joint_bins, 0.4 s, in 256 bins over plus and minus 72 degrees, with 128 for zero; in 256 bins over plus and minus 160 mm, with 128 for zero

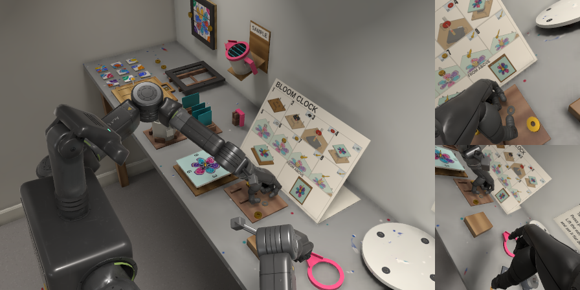R joints 110 72 -88 126 83 -68 32, 436 -239 132, 0 0 -100, 91 42 0, 61, tips 15 -5 125, 15 99 125, 6 43 74, -10 41 65, -21 39 59. L joints 109 24 -113 94 63 -52 82, 582 30 24, 0 -13 -99, -100 9 -1, 18, tips 17 -24 106, 17 -70 108, 6 -43 74, -10 -40 66, -22 -39 60. Torso joints 219. Base. Camera -8 -670 979, 40 67 -63, 86 -51 0

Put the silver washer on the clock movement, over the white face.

128 128 128 128 128 128 128 162 128 128 128 128 128 128 128 128 128 128 128 128 128 128 128 124 127 127 125 124 129 129 48 128 128 128 128 128 128 128 128 128 128 128 128 128 128 128 128 128 128 128
